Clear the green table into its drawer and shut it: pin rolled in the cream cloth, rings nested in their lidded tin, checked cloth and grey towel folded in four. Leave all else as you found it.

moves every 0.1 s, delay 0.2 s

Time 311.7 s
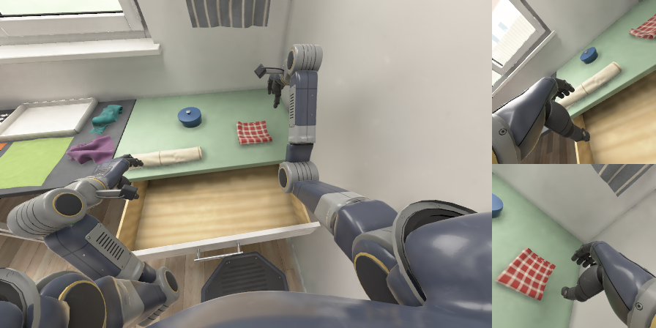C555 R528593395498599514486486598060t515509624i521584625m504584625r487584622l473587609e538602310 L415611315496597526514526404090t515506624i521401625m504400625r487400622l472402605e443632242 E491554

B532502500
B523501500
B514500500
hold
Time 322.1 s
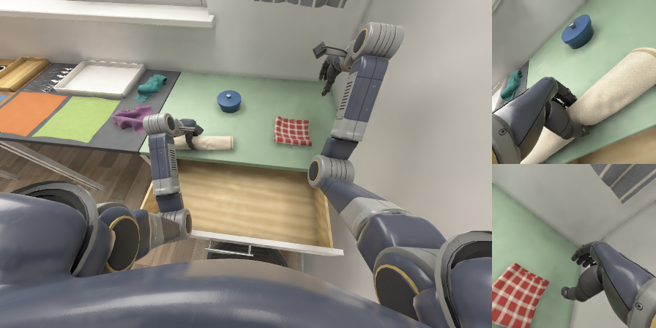C560 R570591383502599514512486598060t515509624i521584625m504584625r487584622l473587609e557600299 L445643364500600500487500401038t519496624i520442626m504445627r487446622l472399604e447629271 E507560

L501489498m500512494
L501487499
L501486499
L501487498
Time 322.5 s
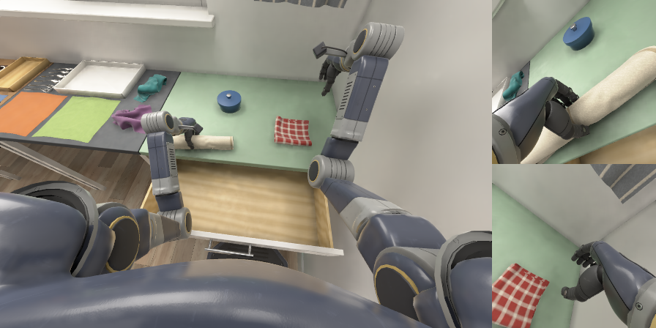C560 R570591383502599514512486598060t515509624i521584625m504584625r487584622l473587609e557600299 L445639363500600500487500401038t519497624i525444626m503445626r487446622l472399604e446628272 E507560

L501488498i494520492
L500488498
L500487498t499459493m502512494
L501488498i502523491m502513494
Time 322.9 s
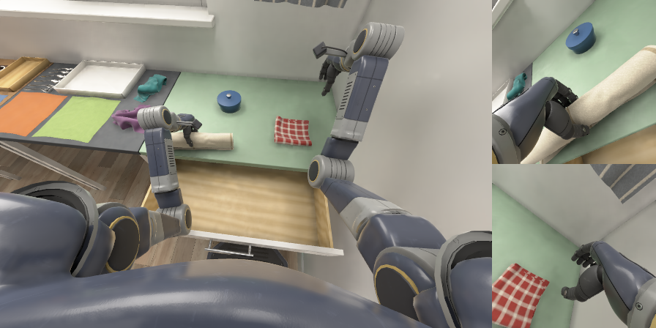C560 R570591383502599514512486598060t515509624i521584625m504584625r487584622l473587609e557600299 L445634363500600500487500401038t519496624i518442627m502445626r487447622l472399604e446627274 E507560

L501490498
hold
Lt499459493m503514494
hold
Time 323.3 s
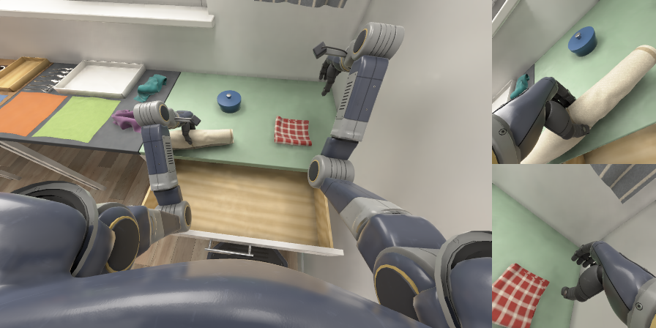C560 R570591383502599514512486598060t515509624i521584625m504584625r487584622l473587609e557600299 L445631362500600500488500401037t519496624i518443627m502445627r487447622l472399604e446627276 E507560

hold
Li501524490
hold
hold
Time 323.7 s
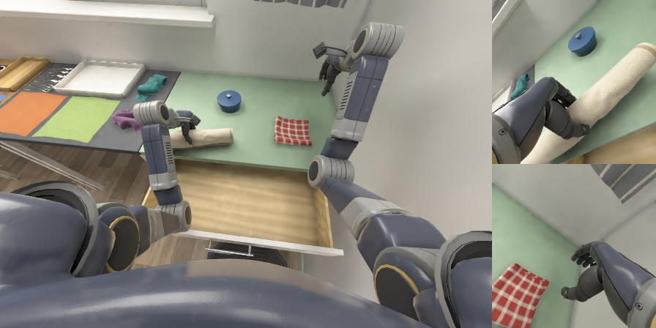C560 R570591383502599514512486598060t515509624i521584625m504584625r487584622l473587609e557600299 L445631362500600500488500401037t520496624i519443627m503445627r487447622l472399604e446627276 E507560

hold
hold
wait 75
L503498488501503500500
L507498476501505500500
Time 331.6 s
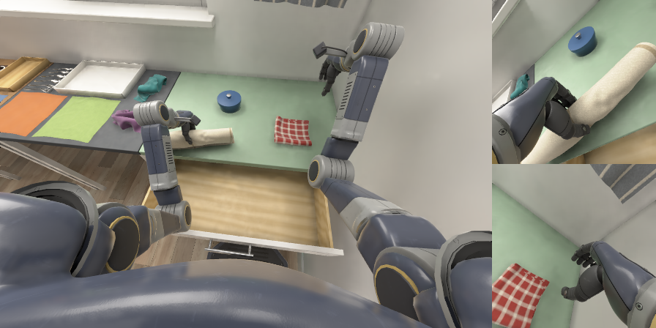C560 R570591383502599514512486598060t515509624i521584625m504584625r487584622l473587609e557600299 L445631362500600500488500401037t520496624i519443627m503445627r487447622l472399604e446627276 E507560

L508498471501506499500
L509498471502506499500
L508499472502506500500
L508499472501506500500
